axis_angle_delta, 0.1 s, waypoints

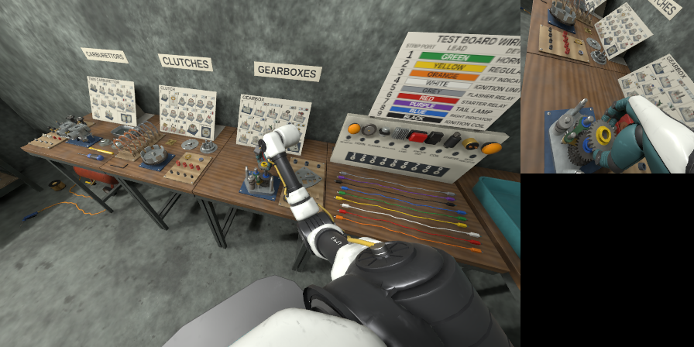R 555 -331 160, 0 0 -100, 100 7 0, 45, tips 15 15 124, 25 75 125, 6 75 125, -10 42 56, -22 42 51. Base. Head -29 46. Camera 64 -43 688, 61 -33 -72, -48 -88 0

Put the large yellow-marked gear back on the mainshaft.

position: 3.1 2.3 -1.0; rotation: -0.18 -0.44 0.88 0.8; gripper: 3.1; thumb: 0.2 3.0 -0.7; index: -0.2 -1.5 -0.3; middle: 0.0 -1.5 -0.4; ring: 0.0 0.0 0.0; little: 0.0 0.0 0.0
base: 0.1 0.0 0.0
head: 0.3 -0.3
